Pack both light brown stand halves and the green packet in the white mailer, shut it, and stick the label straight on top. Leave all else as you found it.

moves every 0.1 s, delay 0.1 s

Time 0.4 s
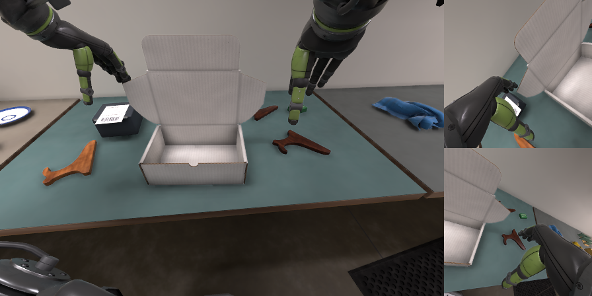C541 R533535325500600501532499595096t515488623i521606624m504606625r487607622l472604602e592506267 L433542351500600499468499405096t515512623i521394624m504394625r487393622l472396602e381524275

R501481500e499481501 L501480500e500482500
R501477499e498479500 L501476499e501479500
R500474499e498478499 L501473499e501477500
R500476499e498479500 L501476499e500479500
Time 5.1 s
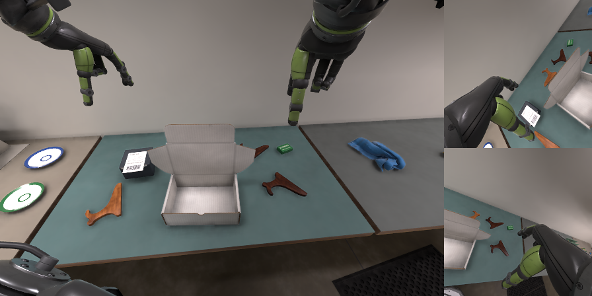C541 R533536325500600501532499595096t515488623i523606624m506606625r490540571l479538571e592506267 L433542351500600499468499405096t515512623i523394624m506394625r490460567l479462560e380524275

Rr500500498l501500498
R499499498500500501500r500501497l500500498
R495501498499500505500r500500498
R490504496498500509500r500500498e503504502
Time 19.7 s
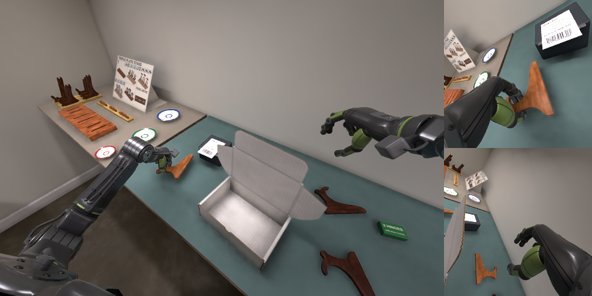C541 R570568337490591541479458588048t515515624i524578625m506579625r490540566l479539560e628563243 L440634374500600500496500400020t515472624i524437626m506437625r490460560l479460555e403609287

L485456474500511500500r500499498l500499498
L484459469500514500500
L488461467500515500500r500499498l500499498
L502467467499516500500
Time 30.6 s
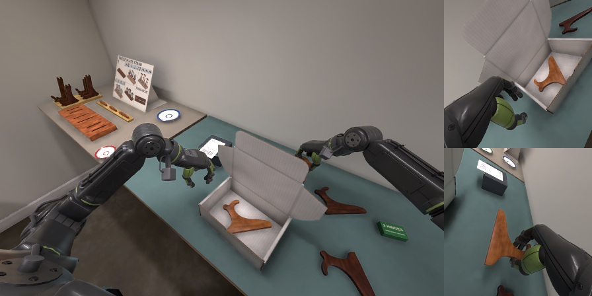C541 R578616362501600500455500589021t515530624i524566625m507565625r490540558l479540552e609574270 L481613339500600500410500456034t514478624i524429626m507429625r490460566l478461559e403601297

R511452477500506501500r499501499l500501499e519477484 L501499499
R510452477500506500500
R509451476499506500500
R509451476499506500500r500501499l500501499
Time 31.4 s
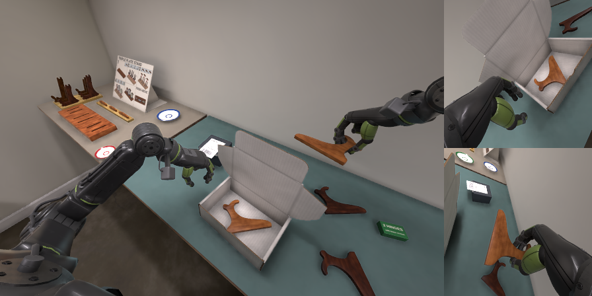C541 R586574342500600500474500597021t515530624i524566625m507565625r490542556l478542551e622556256 L481613339500600500410500456034t514478624i524429626m507429625r490460566l478461559e403601297

R493458468500507500500e505477488
R485463465500508500500
R476471463500508500500
R468480463499507500500
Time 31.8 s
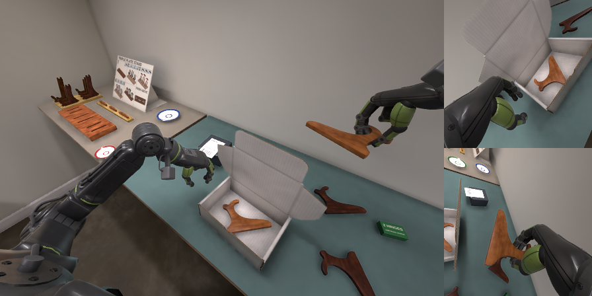C541 R582556327500600501485499599021t515530624i524566625m507565625r490543555l478542551e625547251 L481613339500600500410500456034t514478624i524429626m507429625r490460566l478461559e403601297

R463489465499507500500
R459496467500507500500
R456503468500506500500
R455507470499505500500
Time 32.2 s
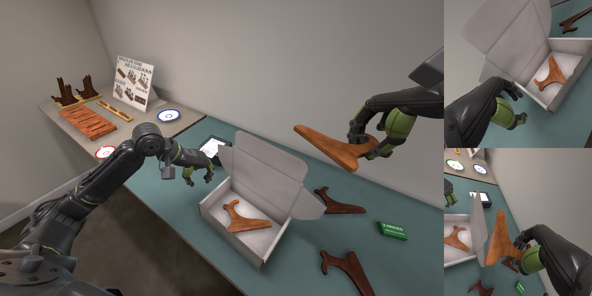C541 R565553312500600501496499600021t515530624i524566625m507565625r490543555l478542551e624541251 L481613339500600500410500456034t514478624i524429626m507429625r490460566l478461559e403601297

R456513473499506500500
R456519477499507500500
R458525483500507501500e478484525
R462532489500507501500e477483523
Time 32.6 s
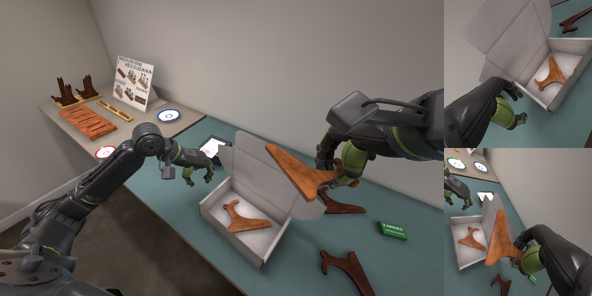C541 R546561302501600500505500600021t515530624i524566625m507565625r490543555l478542551e617536261 L481613339500600500410500456034t514478624i524429626m507429625r490460566l478461559e403601297

R469539497500508500500e476496528
R476545504500507500500e475511530
R482547510500506500500
R487547515501506500500
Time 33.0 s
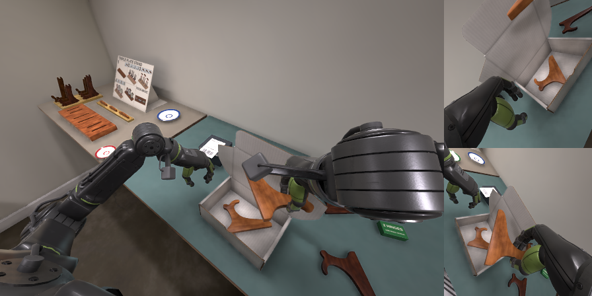C541 R533579302501600499516500599021t515530624i524566625m507565625r490543555l478542551e607534273 L481613339500600500410500456034t514478624i524429626m507429625r490460566l478461559e403601297

R491548517501506501500
R492548518501506501500
R493547518501506500500
R493544518501505500500e486525511
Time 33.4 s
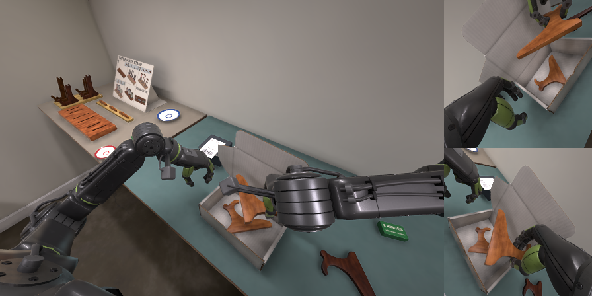C541 R528601310500600500525500597021t515530624i524566625m507565625r490543555l478542551e599547281 L481613339500600500410500456034t514478624i524429626m507429625r490460566l478461559e403601297

R495536515500504500500
R497525510500503500500
R499512504
hold
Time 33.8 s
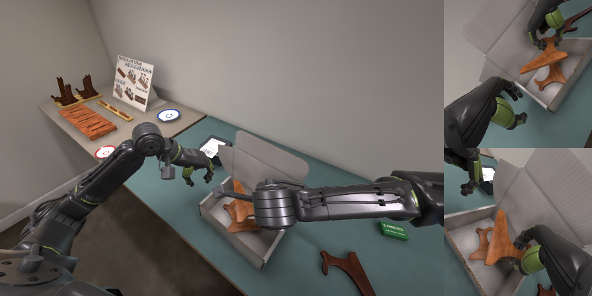C541 R526615316500600499530501595021t515530624i524566625m507565625r490543555l478542551e594556285 L481613339500600500410500456034t514478624i524429626m507429625r490460566l478461559e403601297

hold
hold
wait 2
R501499500
hold
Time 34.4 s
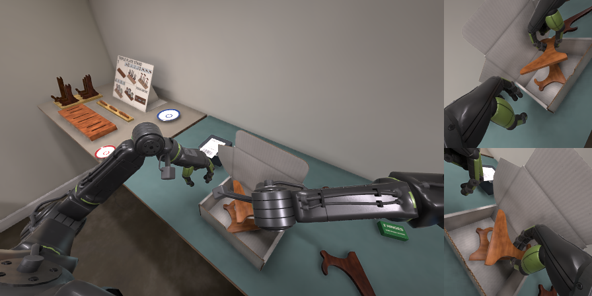C541 R526615316500600499530501595021t515530624i524566625m507565625r490543555l478542551e594557285 L481613339500600500410500456034t514478624i524429626m507429625r490460566l478461559e403601297

hold
hold
R500509498
R500521497501500500500
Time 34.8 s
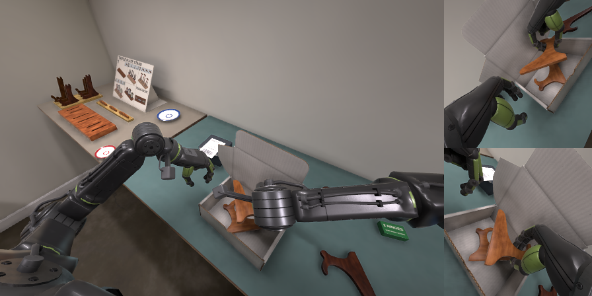C541 R526616316500600500530500595021t515530624i524566625m507565625r490543555l478542551e594557285 L481613339500600500410500456034t514478624i524429626m507429625r490460566l478461559e403601297

R500532498
R500537498e495520500
R500533498
R500524499
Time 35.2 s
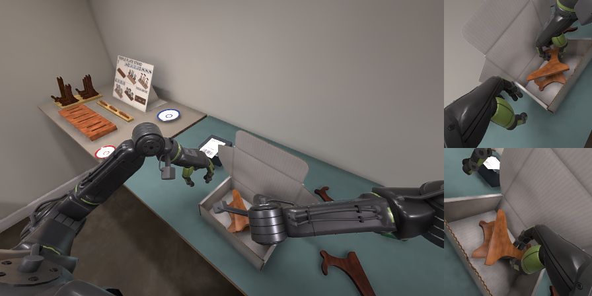C541 R526631316500600500530500595021t515530624i524566625m507565625r490543555l478542551e593565285 L481613339500600500410500456034t514478624i524429626m507429625r490460566l478461559e403601297

R501517498
R501512498
hold
R500501499
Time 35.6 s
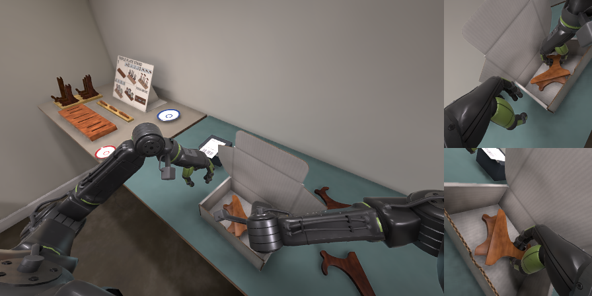C541 R526638316500600500530500595021t515530624i524566625m507565625r490543555l478542551e592571285 L481613339500600500410500456034t514478624i524429626m507429625r490460566l478461559e403601297

hold
hold
Rt502511497i500494498m499493497
Rt501504499i500498499m500498499
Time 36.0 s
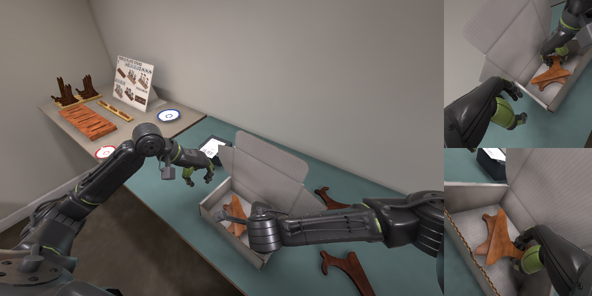C541 R525638316500600500530500595021t515530624i524566625m507565625r490543555l478542551e592571285 L481613339500600500410500456034t514478624i524429626m507429625r490460566l478461559e403601297

Rt500499500i500501500m500501500
Rt500497500i500503500m500504500
Rt500496500i500505500m500505500
Rt500494500i500506500m500506500r500498504l500498504
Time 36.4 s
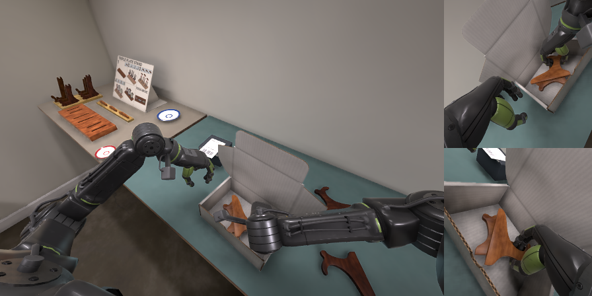C541 R525638316500600500530500595027t515527624i524568625m506568625r490543555l478542551e592571285 L481613339500600500410500456034t514478624i524429626m507429625r490460566l478461559e403601297

Ri500503500l500499503
Rr500498507l501498505
R501497499r500499504l501499502
R501488499r500500504l500500502
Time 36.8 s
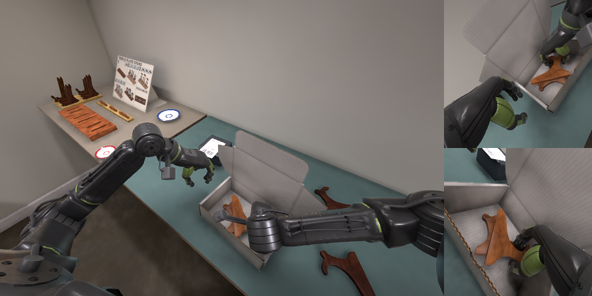C541 R526638316500600500530500595036t515522624i524573625m507573625r490541562l478540555e592571285 L481613339500600500410500456034t514478624i524429626m507429625r490460566l478461559e403601297

R501477499r500500502l500500502e502485502
R500464499r500500502e502476503
R500453499r500500502l500500502
R499448499
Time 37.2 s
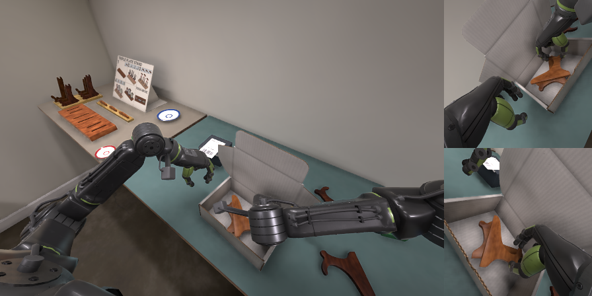C541 R526626316500600500530500595037t515521624i524573625m507573625r490541565l478540557e593565285 L481613339500600500410500456034t514478624i524429626m507429625r490460566l478461559e403601297

R498447499500501500500r500499501
R496447500500502500500l501500501e494467503
R493447501499502500500e491464503 Le502503500
R491447501500503500500l501499501e489457501
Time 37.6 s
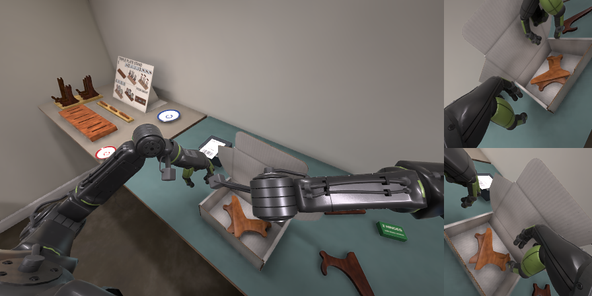C541 R524604317500600501532500595037t515521624i524573625m507573625r490540566l478540559e593553286 L481614339500600500410500456034t514478624i524429626m507429625r490460566l478461559e403601296

R492448500500503500500e488450496
R495445503500503500500e491448491 L500497499501500500500
R500447504500503500500e495455487
R509449507500502500500e502462482
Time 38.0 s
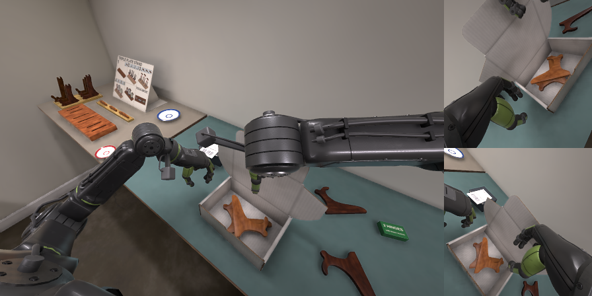C541 R521580318500600500536500593037t515521624i524573625m507573625r490540566l479539560e588531284 L481613339500600500410500457034t514478624i524429626m507429625r490460566l478461559e404601297

R518452510e510473481
R527457513
R535464514
R542474514
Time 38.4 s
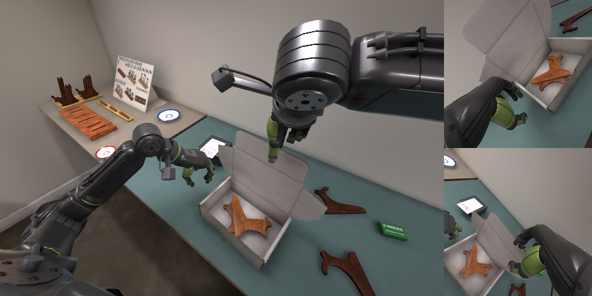C541 R530560323500600500537500593037t515521624i524573625m507573625r490540566l479539560e592519276 L481613339500600500410500457034t514478624i524429626m507429625r490460566l478461559e404601297

R547484513500499501500
R550496509
R551506505500499500500
R550516500e531518475
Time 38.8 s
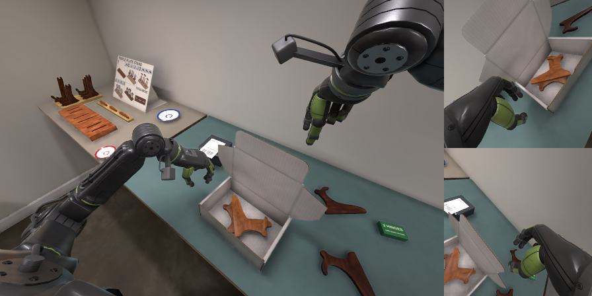C541 R550555328499600500536500593037t515521624i524573625m507573625r490540566l479539560e605522268 L481613339500600500410500456034t514478624i524429626m507429625r490460566l478461559e403601296

R547523497500499500500e530522474
R543528495500498500500e528528476
R541531493
R540533492500499500500 L500499499
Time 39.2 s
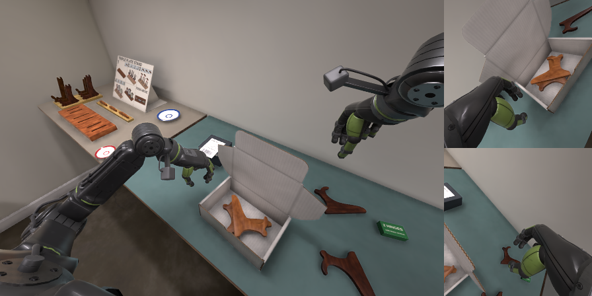C541 R571566328500600500534500594037t515521624i524573625m507573625r490540566l479539560e618532257 L481613339500600500410500457034t514478624i524429626m507429625r490460566l478461559e403601297

R539534491
R539534491500499500500
R539534492
R539534492501499500500
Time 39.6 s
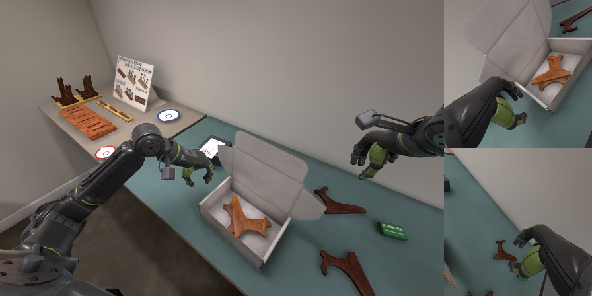C541 R588581325500600500533501594037t515521624i524573625m507573625r490540566l479539560e627543244 L481613339500600500410500456034t514478624i524429626m507429625r490460566l478461559e403601297

R538534492501499500500
R538534492500499500500
R539534492500499500500e505511474
R539534492e504509476
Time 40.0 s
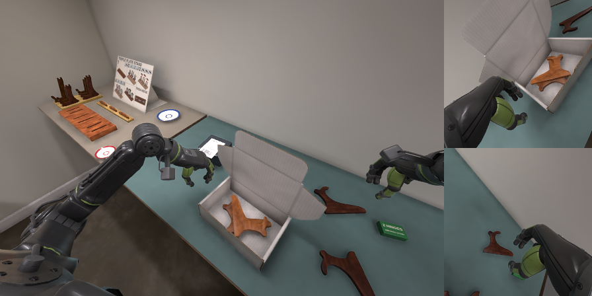C541 R606597322500600500531500595037t515521624i524573625m507573625r490540566l479539560e631551231 L481613340500600500410500457034t514478624i524429626m507429625r490460566l478461559e403601297

R538534492500499500500e502509481
R538534492
R538534492500499500500
R538533492
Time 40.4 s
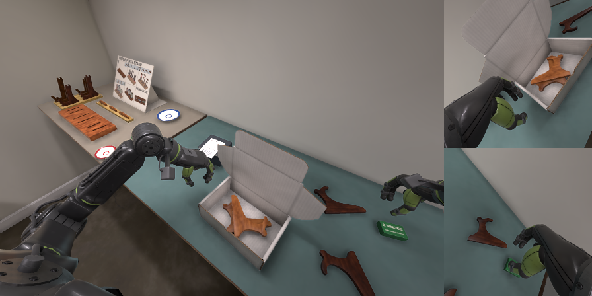C541 R623612319499600499530501595037t515521624i524573625m507573625r490540566l479539560e632555222 L481613340500600500410500456034t514478624i524429626m507429625r490460566l478461559e403601297

R536531492501499499500
R529525493
R520517495
R509508498
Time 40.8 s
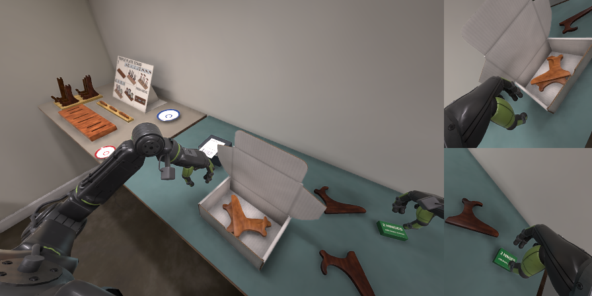C541 R638625316500600500529500596037t515521624i524573625m507573625r490540566l479539560e632559219 L481613340500600500410500456034t514478624i524429626m507429625r490460566l478461559e403601297

hold
R499498499500500500500
hold
hold
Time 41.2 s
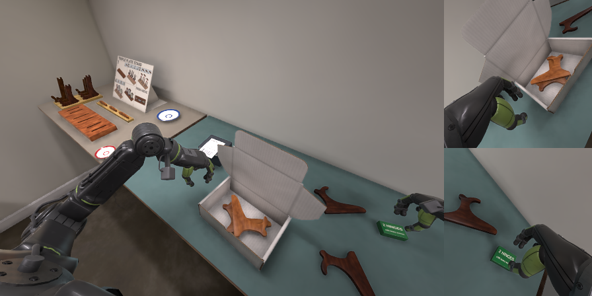C541 R639627316500600500529500596037t515521624i524573625m507573625r490540566l479539560e632559219 L481613340500600500410500457034t514478624i524429626m507429625r490460566l478461559e403601297

hold
hold
R497499500
hold
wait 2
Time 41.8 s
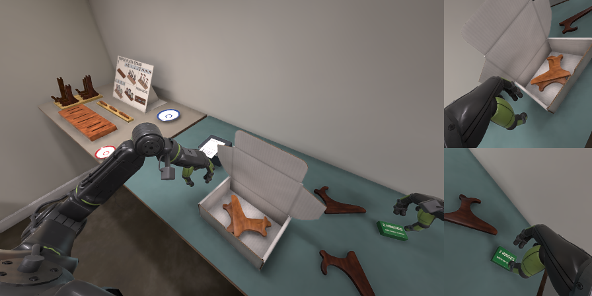C541 R639627316500600500529500596037t515521624i524573625m507573625r490540566l479539560e632559219 L481613340500600500410500456034t514478624i524429626m507429625r490460566l478461559e403601297

Rt500487500i500512500m500512500
Ri500513500m500513500
Rt500489500
hold
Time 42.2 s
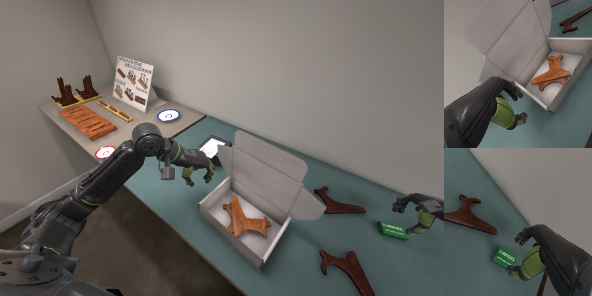C541 R639627316500600500529500596059t515510624i524584625m507584625r490540566l479539560e632559219 L481613340500600500410500456034t514478624i524429626m507429625r490460566l478461559e403601297

hold
hold
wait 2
R498505499
R498517499
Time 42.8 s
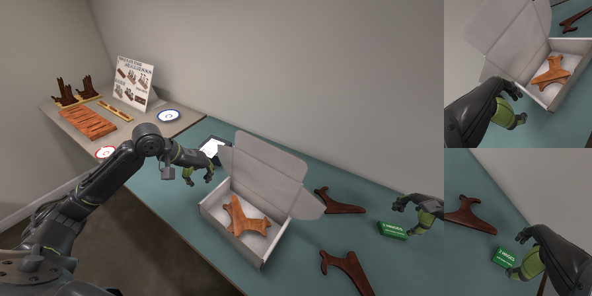C541 R639627316500600500529500596063t515507624i524585625m507586625r490540566l479539560e632559219 L481613340500600500410500457034t514478624i524429626m507429625r490460566l478461559e403601297

R499525499
R499527499
R499523499e499505507
R499517499e499503507
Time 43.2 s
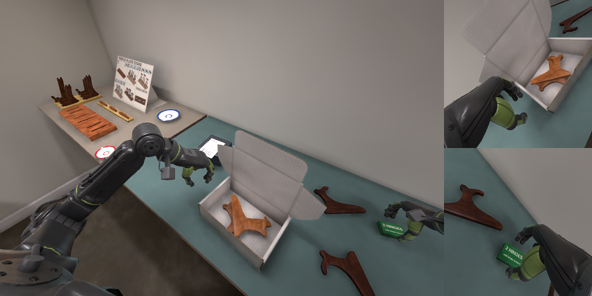C541 R638638316500600500529500596063t515507624i524585625m507586625r490540566l479539560e632562221 L481613340500600500410500456034t514478624i524429626m507429625r490460566l478461559e403601297

R499510499
hold
hold
hold
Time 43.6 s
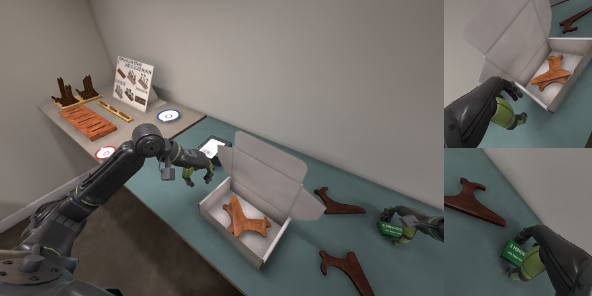C541 R639643316500600500529500596063t515507624i524585625m507586625r490540566l479539560e632564223 L481613340500600500410500457034t514478624i524429626m507429625r490460566l478461559e403601297

Rt500506500i500494500m500495500
hold
Rt500505500i500495500m500495500
Rt500504500i500495500m500495500
Rt500504500i500495500m500495500
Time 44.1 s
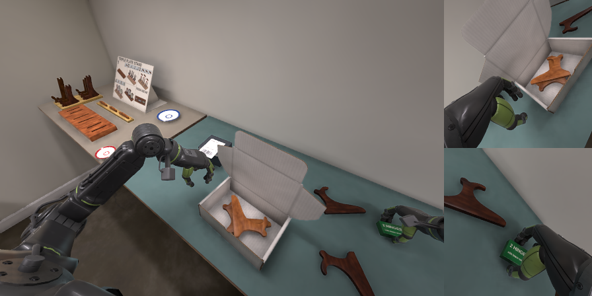C541 R639643316500600500529500596053t515513624i524580625m507581625r490540566l479539560e632564223 L481613340500600500410500457034t514478624i524429626m507429625r490460566l478461559e403601297

Rt500504500i500495500m500496500
Rt500504500i500495500m500496500
Rt500504500i500496500m500496500
Rt499500500i500499500m500496500
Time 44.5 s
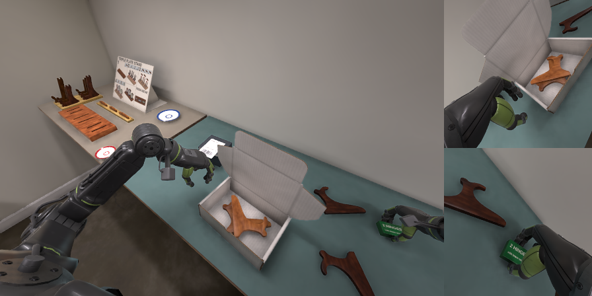C541 R639643316500600500529500596043t515517624i524574625m506575625r490540566l479539560e632564223 L481613340500600500410500457034t514478624i524429626m507429625r490460566l478461559e403601297

Rt500499500i500501500m500496500
Rt500504499i500499500m499500500
Rt501510499i499496500m500499500r500501498l500500498
Rt501511498m500498499r500500497
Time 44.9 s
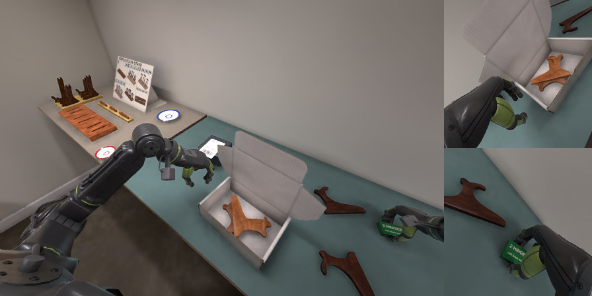C541 R639643316500600500529500596041t515517624i524573625m506573625r490540566l479539559e632564223 L481613340500600500410500457034t514478624i524429626m507429625r490460566l478461559e403601297

Ri499495499m500496499r500500497l501500497
R499499500t500509499i500494499m500495499r500500497
Rr500500497l501501497
Rr500500497
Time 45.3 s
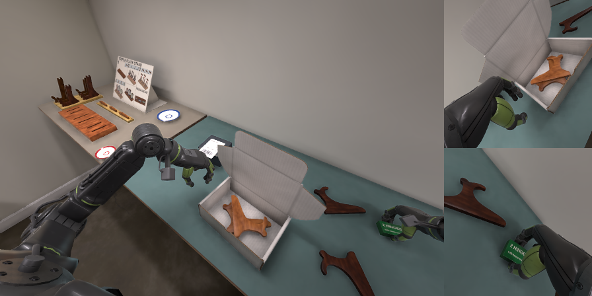C541 R639643316500600500529500596039t515519624i524572625m506572625r490540562l479539556e632564223 L481613340500600500410500457034t514478624i524429626m507429625r490460566l478461559e403601297

hold
Ri499496499m500497499r500500497l500500498
R499494499
R499486499
R497473500m500496499r499501498l500501499
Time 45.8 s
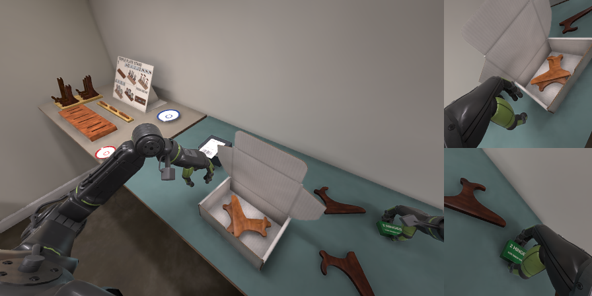C541 R638642316500600500529500596039t515519624i524572625m506572625r491540558l479540553e632564223 L481613340500600500410500457034t514478624i524429626m507429625r490460566l478461559e403601297

R493460501
R484455502
R472457503500499500500r500502499l500501499
R464460504
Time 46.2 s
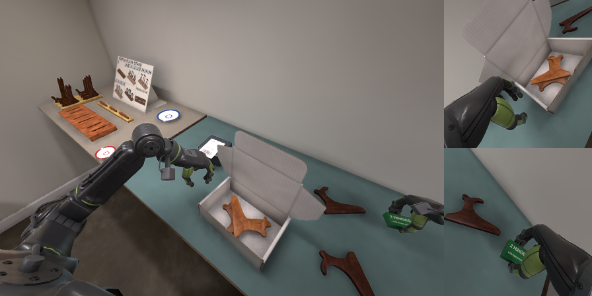C541 R635627317500600500529500596039t515519624i524572625m506573625r490541557l479541552e632560220 L481613340500600500410500457034t514478624i524429626m507429625r490460566l478461559e403601297

R461462505500499500500
R460463505e500490509 Le501500501
R460463504501499500500e500489512
R460463504501498500500e498489515
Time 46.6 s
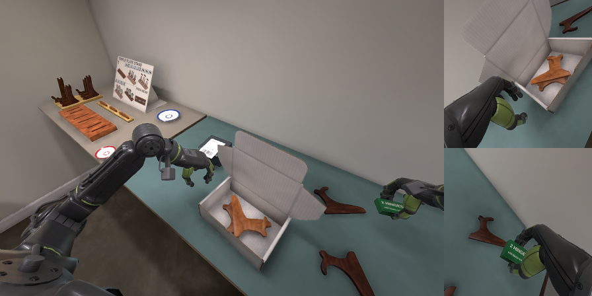C541 R619610319500600501527499596039t515519624i524572625m506573625r490542556l478542551e632556221 L481613340500600500410500457034t514478624i524429626m507429625r490460566l478461559e403601297

R460463505
R461462505500499500500
R461462504
R460463504500499500500
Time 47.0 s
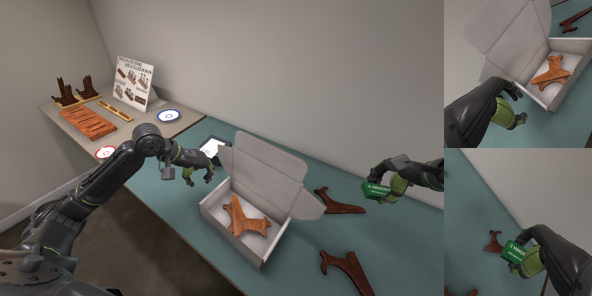C541 R602594321500600502525498597039t515519624i524572625m506573625r490542556l478542551e632551229 L481613340500600500410500456034t514478624i524429626m507429625r490460566l478461559e403601297

R460463505
R461463505500499500500e490480529
R461462504501498500500e487476528
R460463503
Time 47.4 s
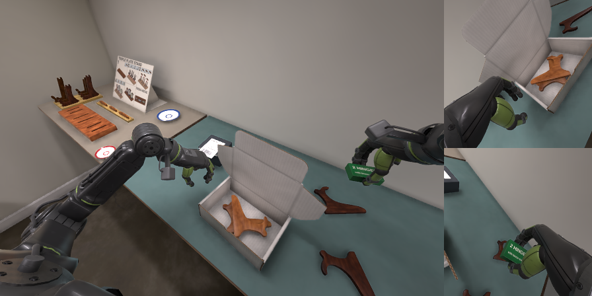C541 R584578323500600502524498597039t515519624i524572625m506573625r490542556l478542551e628543241 L481613340500600500410500456034t514478624i524429626m507429625r490460566l478461559e403601297

R459465502500499500500
R458467500500499500500
R456470498501499500500
R453476493501499500500
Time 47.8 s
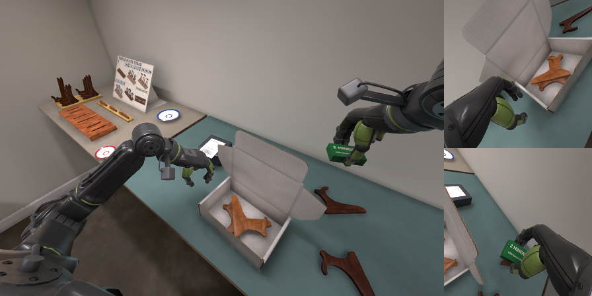C541 R566563324500600503522497598039t515519624i524572625m506573625r490542556l478542551e620533253 L481613339500600500410500456034t514478624i524429626m507429625r490460566l478461559e403601297

R451483488e474476523
R452493483501498499500
R454504478
R458516478500497500500
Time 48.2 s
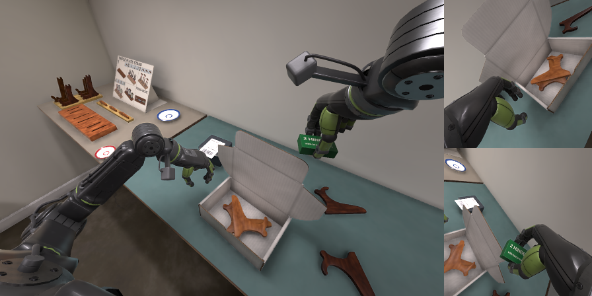C541 R545556319501600504520496598039t515519624i524572625m506573625r490542556l478542551e609523264 L481613339500600500410500457034t514478624i524429626m507429625r490460566l478461559e403601296

R463527482500494501500
R468537488499491501500
R474543494499489500500e489517519
R479547500499487500500e492523517
